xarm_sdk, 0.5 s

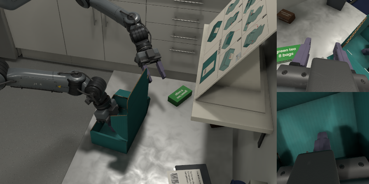R 419 -58 19, 35 2 -94, 5 -100 0, 0. L 495 167 155, 68 -54 -50, -62 -79 0, 54. Base. Camera 878 -754 990, -33 65 -68, 89 46 1
right.set_servo_cartesian([419.3, -58.1, 18.7, 180.0, -20.3, 2.7])
right.set_gripper_position(0)
left.set_servo_cartesian([495.3, 167.2, 154.9, 179.9, -60.3, -38.0])
left.set_gripper_position(493)
base.move(0.0, 0.0, 0.0)

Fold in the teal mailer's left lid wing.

right.set_servo_cartesian([415.1, -60.1, 5.8, 179.7, -20.0, 3.0])
left.set_servo_cartesian([459.6, 103.3, 154.1, 179.7, -60.3, -37.9])
left.set_gripper_position(497)
base.move(0.1, -0.1, 0.0)
